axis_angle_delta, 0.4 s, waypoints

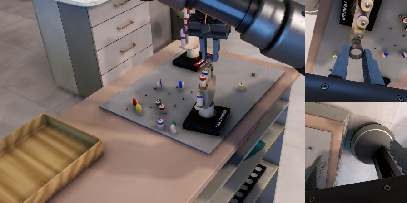R 400 -220 260, 0 0 -100, -68 -73 0, 110. L 415 263 222, 6 -10 -99, 83 56 0, 23. Camera -331 851 708, 74 -38 -56, -51 -86 -8

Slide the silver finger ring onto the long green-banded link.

right position: 0.0 0.0 0.0; rotation: -0.32 0.01 0.95 0.6
left position: -0.1 0.0 -1.5; rotation: -0.17 0.82 0.55 0.1; gripper: 0.0
